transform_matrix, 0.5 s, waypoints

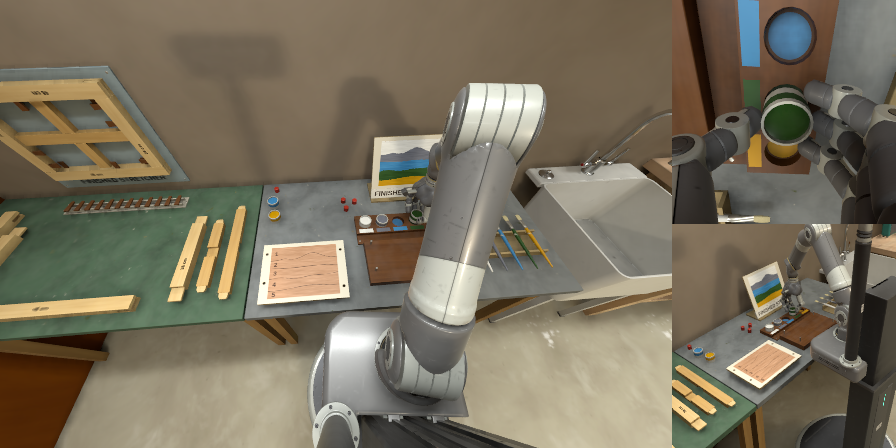R 578 -162 67, 0 0 -100, 100 10 0, 43, tips 0 -32 176, 30 26 177, 0 35 179, -30 26 177. Base. Camera 13 158 777, 58 1 -81, 2 -100 0
matrix: -0.098 0.995 0.001 0.578 0.995 0.098 0.003 -0.162 0.003 0.001 -1.000 0.067; gripper: 0.043; thumb: 0.000 -0.032 0.176; index: 0.030 0.026 0.177; middle: 0.000 0.035 0.179; ring: -0.030 0.026 0.177
base: 0.000 0.000 0.000

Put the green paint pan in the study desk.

matrix: -0.098 0.995 0.000 0.579 0.995 0.098 0.003 -0.162 0.003 0.001 -1.000 0.056; gripper: 0.029; thumb: 0.000 -0.024 0.174; middle: 0.000 0.023 0.177
